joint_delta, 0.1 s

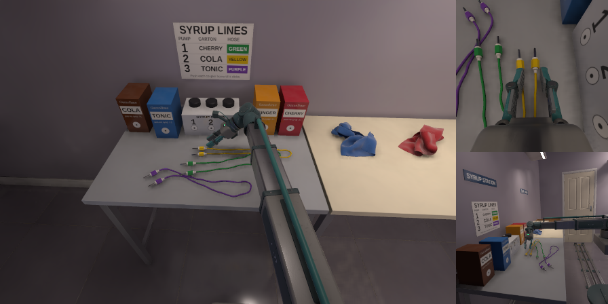R joints -9 91 158 109 48 -86 94, 761 281 880, -4 75 -66, 100 5 0, 30. Torso joints 530. Base. Head 2 44. Camera 37 173 1523, 72 3 -70, 4 -100 0

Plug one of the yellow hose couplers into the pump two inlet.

R484491504504504522507500 B500500500 E500500
